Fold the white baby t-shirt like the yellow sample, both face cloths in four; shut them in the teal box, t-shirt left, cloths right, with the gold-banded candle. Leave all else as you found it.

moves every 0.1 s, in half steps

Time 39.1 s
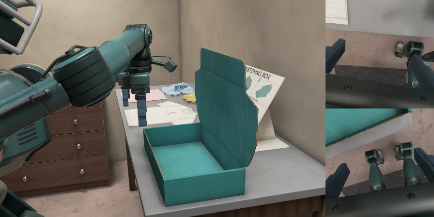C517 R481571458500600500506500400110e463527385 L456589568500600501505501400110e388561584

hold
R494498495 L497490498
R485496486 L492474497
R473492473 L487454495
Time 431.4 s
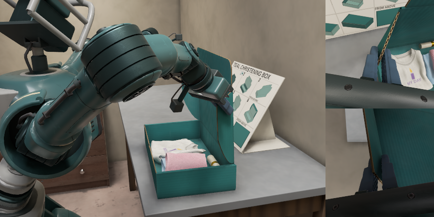C517 R538566450556571543439500579008e484516356 L518566550562576483474500403008e415537585

R494500511500538497500 L498498483500464500500
R496500512500538500500 L501500483500462500500
R496500515500536500500 L502500484500464500500e527478488
R496500515500538500500 L502500484500464500500e533480488
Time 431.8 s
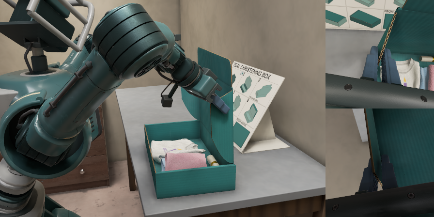C517 R536566452566571525464501593008e486511366 L517566547565576502503500400008e418532583

R497500513500538500500 L502500484500464500500e535470482
R498500516500536500500 L504500485502462501500
R498500516500536500500 L505500487502462501500
R498500516497536500500 L507500485500464500500
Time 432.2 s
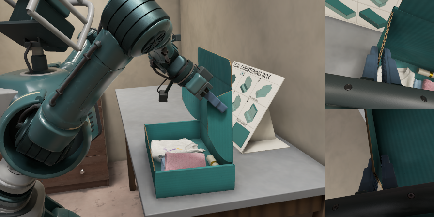C517 R536566455571570507490501599008e487505380 L518566544562577519529500404008e425525579

R499500517499538502500 L507500485500464500500
R499500517500536500500 L508500486500464500500
R500500516500536500500 L510500485500464500500
R502500517500536500500e498494570 L510500485500464500500e546464455
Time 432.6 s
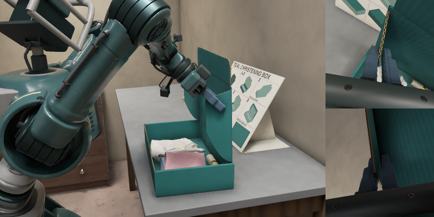C517 R536566457570570488517501599009e488502393 L519566541555576534553500415008e434518572

R502500517499534502500 L510500487499466502500e541468454
R500500513499522502500 L506500492499478502500
hold
R499500504500500500500 L500500497
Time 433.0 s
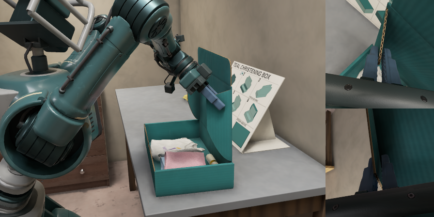C517 R536566459567570476533501594008e488502402 L521566540548577542566500425008e439514566

hold
hold
hold
R499500504500498500540 L501500498500500500540
R499500504500498500540 L501500498500500500540
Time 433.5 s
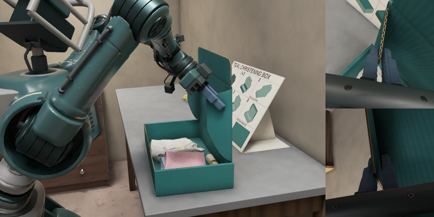C517 R536566459567570477532501595014e488502402 L521566539548577542566500425009e439514566

R499500502499500502540 L501500498502502501540
R500500500499500502540 L500500500502502501540
R499500502500500500538 L500500500500500500540
R499502502500500500500 L500500500500500500534
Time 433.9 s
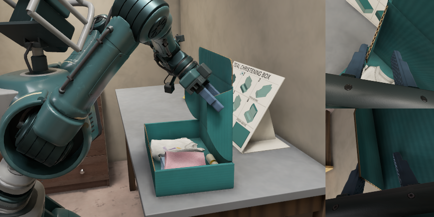C517 R536566459567570477532501595050e488502402 L521566539548577543566500425045e440514566

hold
hold
hold
hold
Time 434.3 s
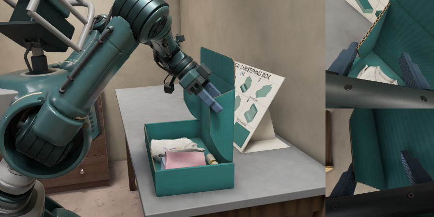C517 R536566459567570476532501595070e488502402 L521566539548577543566500425070e440514566

hold
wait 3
R500500500500494500490 L500500500500504500490
R500498497500488500500 L499500502500506500500
R498496496500482500500 L498498503498510499500
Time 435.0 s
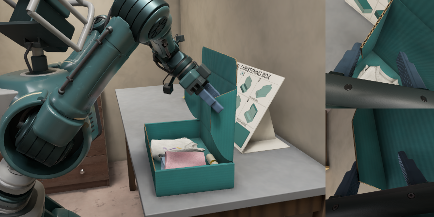C517 R536566459568570480527501596060e488502401 L521566539549577541564500423060e439514567

R495494493502476501500 L498496503500514500500
R491490493502474501500 L495496503500516500500
R487486490500474500500 L493496502500518500500
R484486488500474500500 L491494505500518500500
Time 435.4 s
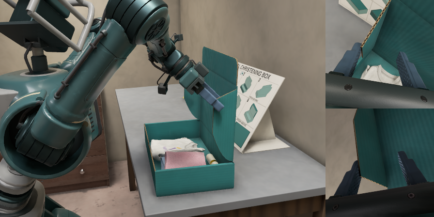C517 R534564457570571492511501599060e487502391 L520565540553577536555500417060e435517570

R481486488500472500500 L491492505500516500500
R478480486502472501500 L489492504500516500500
R472474483502474501500 L489492504499516502500
R466466478500474500500e472502435 L488492506499516502500
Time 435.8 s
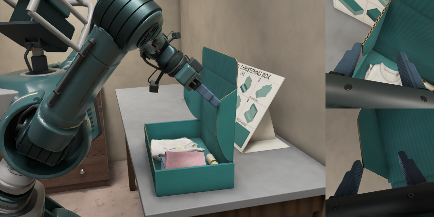C517 R529559454570571508489500599060e484503378 L517563541557577528544500410060e430520574

R464462477500474500500e469504433 L486490505500516500500
R478466480500472500500 L486488505500516500500
R492474484499474502500 L485486506500516500500
R504480485498474503500 L481484505500516500500
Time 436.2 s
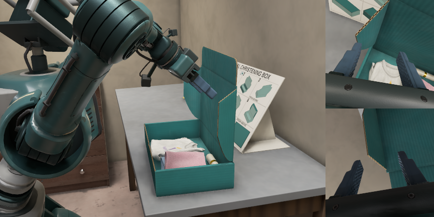C517 R525553450567571521470501595060e480505365 L514561542561577521533500406060e424523578

R507480485496474505500 L475480506500516500500
R510480485498474506500 L473474505500516500500
R512480484499474504500 L473472505500516500500
R514482485498474503500 L479474507499514502500
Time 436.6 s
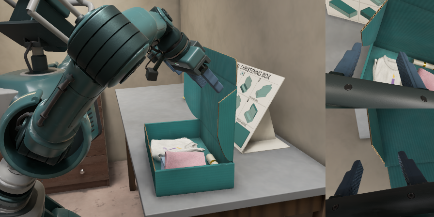C517 R527548447560574532452501588060e480512356 L509555543563577513521500402060e417527581

R514484485498472503500 L485478509499512504500
R514486485498472503500 L490484513498508509500
R517486485498474503500 L493486512499504514500e499488494
R515488487498474503500 L495488513498500516500e506480489
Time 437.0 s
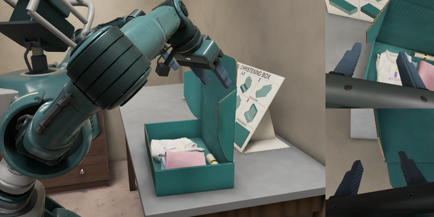C517 R530545444551576541436501577060e480518351 L507552545558581509516500401060e415527581

R517488488498474503500 L495488513498500516500
R516492490498474503500 L493488512498500516500
R516492492498474503500 L493488512499500517500
R514494495499474504500 L493490512499500517500
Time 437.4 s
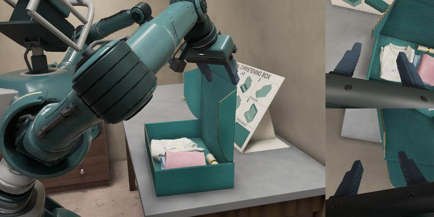C517 R533543442540578548423501563060e482522349 L505549548548588508516500401060e417524580

R512496497499474504500 L495490513498500516500
R513498500499472502500e509506505 L495490513498500516500
R512500501497472500500 L493490512496500518500
R513500503497474500500 L493490512498500516500
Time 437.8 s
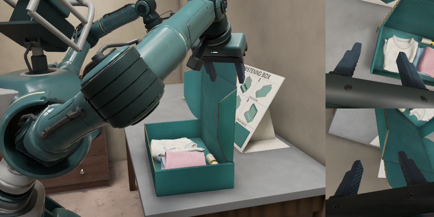C517 R536543442529579554412500547060e484524350 L504547551537593506516500401060e420522578

R513500503497474500500 L493490512498500516500
R513500503497474500500 L493492512498500516500
R513500503499472502500 L493492512498500516500
R515500504499474502500 L495492513498500516500
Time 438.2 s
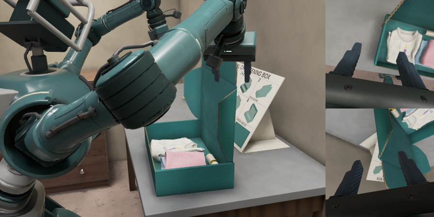C517 R539543443517580558404500529060e488526353 L502545553526596504516500401060e423520576

R515500504498474499500 L495494513498502516500
R515500504498474499500 L493496512499502517500
R516500505497472500500 L493496512499500517500
R518500504499474502500 L493494512498500516500
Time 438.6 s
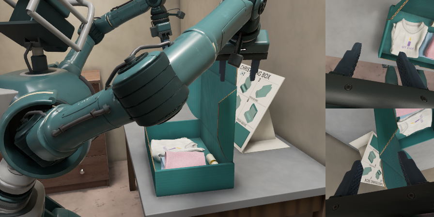C517 R542543444506581558400500510060e492527358 L501544556514599502515500401060e426518574

R518502504499474502500 L493496512498500516500e511488489
R518500504497474500500 L493498512498500516500
R518500504497474500500 L493498512498500516500
R515502504498478499500 L494500511497500513500
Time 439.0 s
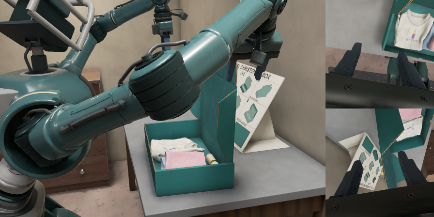C517 R546543444495582557400500491060e497527364 L499544558503600500515499401060e429516572

R510500503500484500500 L497500508500500510500
R504500501
R502500501500498500500 L499498502
hold
hold
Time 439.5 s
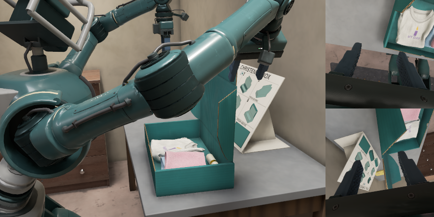C517 R547543445492582557401500486060e499528367 L499543559500600500515500401060e431516572

R498500516500500500484
R496500535
R493498561
R491498577e508484542
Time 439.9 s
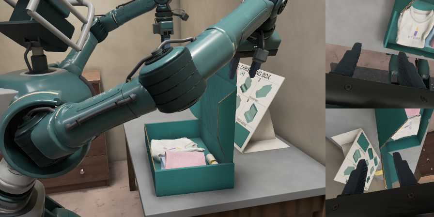C517 R545543453492582557401500486044e500527371 L499543559500600500515500401060e431516572

R487498584503500500500
R487500584
R489498583
R490498584503502500500
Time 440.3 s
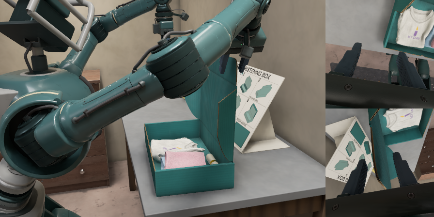C517 R543543471492581558401500486044e503524382 L499543559500600500515500401060e431516572

R490498584
R489500583503500500500
R489500583
R490498584503500500500e501492567
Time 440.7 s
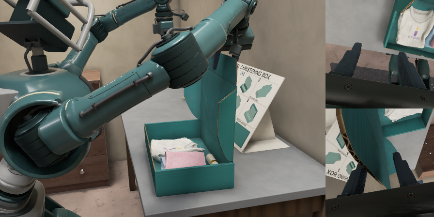C517 R540543488492580559401500486044e505523395 L499543559500600500515500401060e431516572

R489498585e496492570
R489498583503500500500e496496570
R491500567e494500559
R493500548
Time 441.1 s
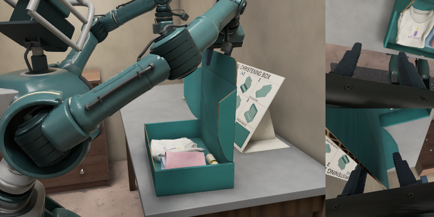C517 R538542503491579560401500486044e504522409 L499543559500600500515500401060e431516572

R496500525
L500500500
hold
hold
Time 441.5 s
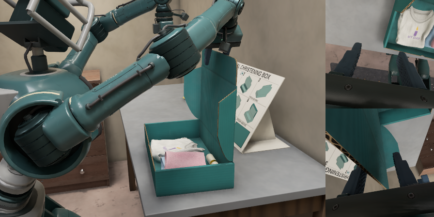C517 R537542505492579560401500486044e503522412 L499543559500600500515500401060e431516572

R502500501502500501464
hold
R500500500
hold
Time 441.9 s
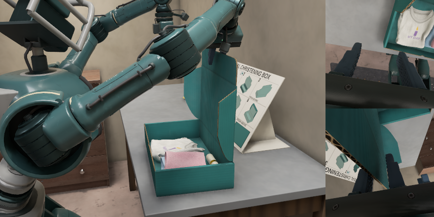C517 R537542506491579561401500486017e503522412 L499544559500600500515500401060e431516572

hold
hold
hold
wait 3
Re496492499
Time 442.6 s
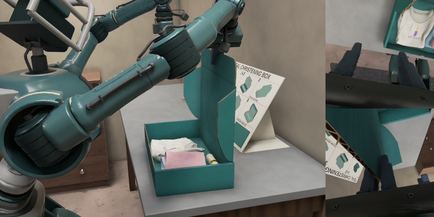C517 R537542506491579561401500486006e503522412 L499544559500600500515500401060e431516572

Re488480499
Re483472502
Re479470504
Re478470506
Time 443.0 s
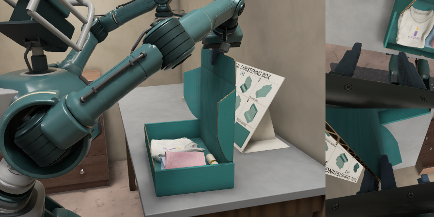C517 R537542505491579561401500486006e500517412 L499544559500600500515500401060e431516572

Re478472508
Re477474510
R500500500500500497500
R497498500502500491500
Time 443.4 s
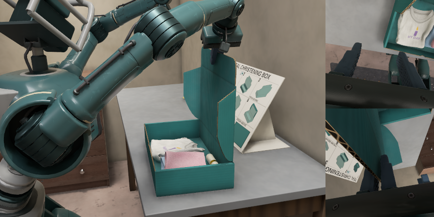C517 R537542506492579561401501486006e496512414 L499544559500600500515500401060e431516572

R493498499502500484500
R491498498503500477500
R491500498504500472500
R488502499504500472500
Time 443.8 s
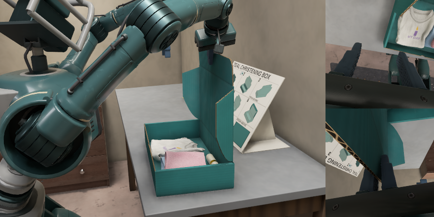C517 R536542505505577563403518486007e493508408 L499543559500600500515500401060e431516572

R488502499504500472500
R490502500502500471500
R491504498503502470500e465466483
R491506498503502470500
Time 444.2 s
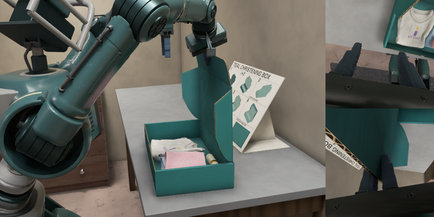C517 R533542505520573565408537487009e488502403 L499543559500600500515500401060e431516572

R491506498503502470500
R494508498503500470500
R496510499502500468500
R496512499502502468500
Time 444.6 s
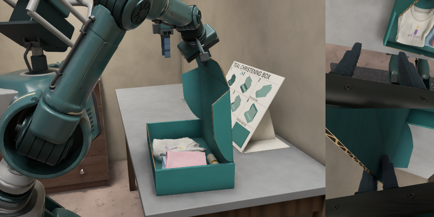C517 R531543505535565567418556488009e481496401 L499543559500600500515500401060e431516572

R494512501503502470500
R494514501503502470500
R494516501503502470500
R496516502502502468500
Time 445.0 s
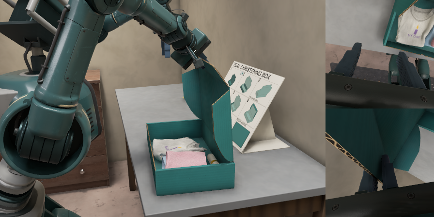C517 R529544504547554569431572491008e469489404 L499543559500600500515500401060e431516572

R497516500501500473500
R499514502500500480500
R502514501501502486500
R500512503501502488500e470498535
